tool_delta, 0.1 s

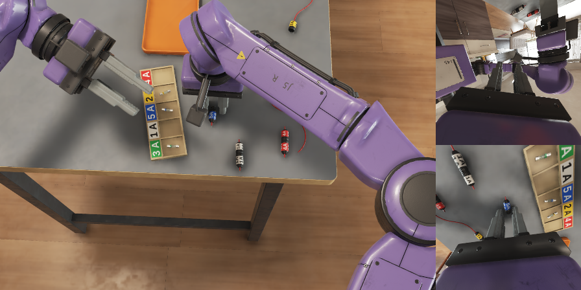R -8 752 370, 0 100 0, -100 0 9, 20. L -116 606 308, 81 29 -50, 58 -38 72, 27. Camera 769, 0 93 36, 100 0 0

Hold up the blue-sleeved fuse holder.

R500500503 L500500500500500500500
